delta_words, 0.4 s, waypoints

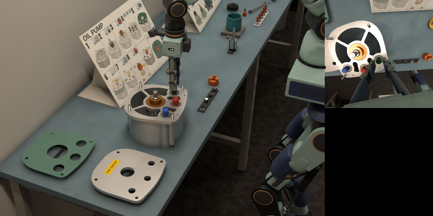R 31 936 1441, 0 100 0, 25 0 97, 27. Base. Camera 1101, -1 59 81, 100 1 0

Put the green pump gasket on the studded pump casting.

R up 31 B500500500
